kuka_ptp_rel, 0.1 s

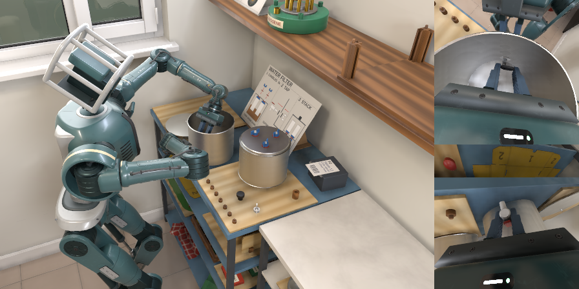R joints 90 -5 -110 107 -139 55 -88, 347 192 51, 38 53 -76, -68 71 15, 19. L joints 109 55 -123 94 -46 82 -108, 398 246 111, -41 -38 -83, -70 71 1, 26. Torso joints 382. Base. Camera 340 -1174 1108, 7 81 -59, 100 -9 0

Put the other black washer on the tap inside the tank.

R: GRIP(0.0)
L: PTP_REL {A1 -0.15, A2 -0.10, A3 0.02, A4 -0.25, A5 0.00, A6 0.01, A7 -0.16}
L: GRIP(17.0)
